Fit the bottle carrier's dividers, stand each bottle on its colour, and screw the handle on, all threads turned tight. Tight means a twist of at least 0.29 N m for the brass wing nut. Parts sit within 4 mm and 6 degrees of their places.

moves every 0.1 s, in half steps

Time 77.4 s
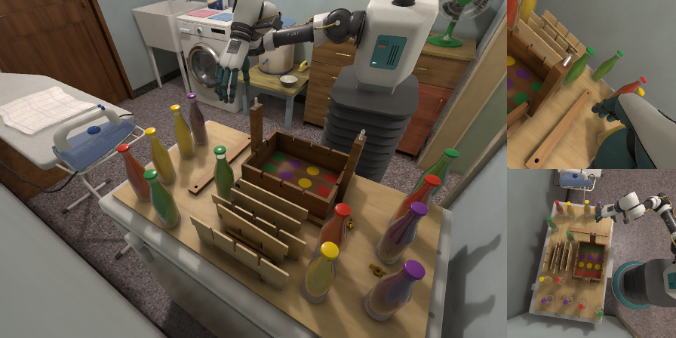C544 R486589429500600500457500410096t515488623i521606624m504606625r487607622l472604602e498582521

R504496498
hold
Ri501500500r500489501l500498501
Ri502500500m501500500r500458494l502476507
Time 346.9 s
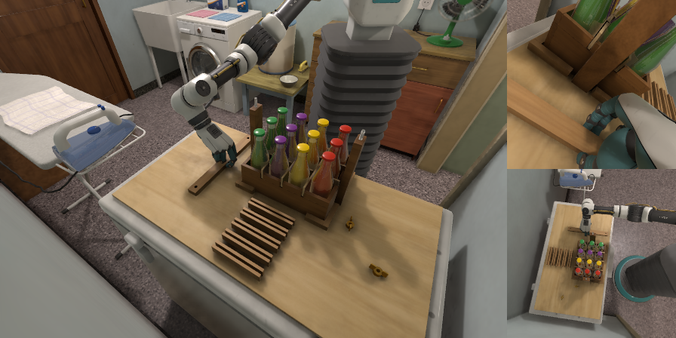C544 R472636402499600500583501444026t514525624i524566626m506567625r490540562l479539556e503568469

hold
R504488503t502514497r500500497
R504476503r500500497l500500498
R504452503
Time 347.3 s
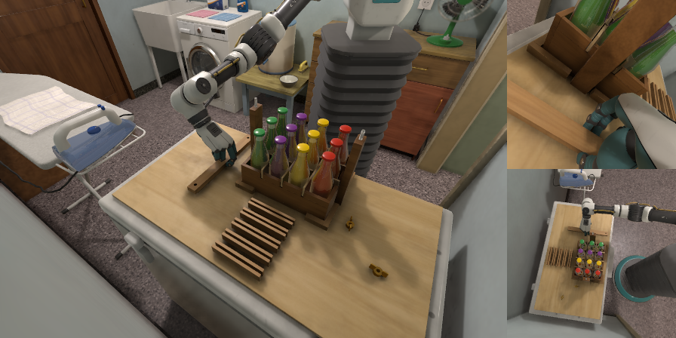C544 R472634402499600500583501444026t514525624i524566626m506567625r491540559l479540553e503569470

R503426501500502500500
R505406502r500501498l500501499
R507390501500504500500
R508384498500504500500
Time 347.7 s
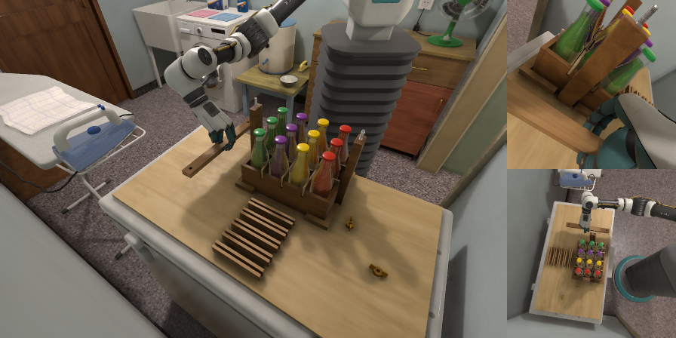C544 R473615402499600501582501442026t514525624i524566626m506567625r491541557l479541552e497566478

R509384496500506500500r499501499l500501499
R511384490500510500500
R515384489500512500500
R518386483498516501500r500502499
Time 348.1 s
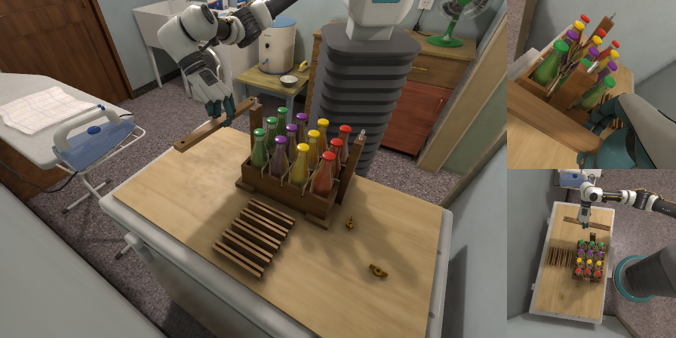C544 R475592400498600501577502436026t514525624i524566626m506567625r490541556l478542551e491559482

R523388478499520503500
R529396473502526504500
R537404465502534504500
R540422459502538504500
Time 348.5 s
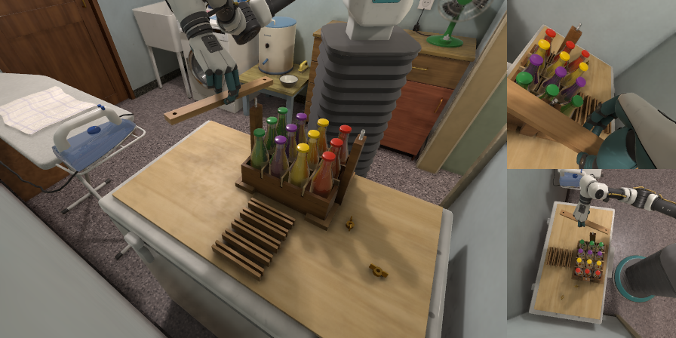C544 R480572393496600502563504422026t514525624i524566626m506567625r490543556l478542551e490555478

R540440457502538504500
R540460459502538504500
R540472459502538504500
R541478461502538504500
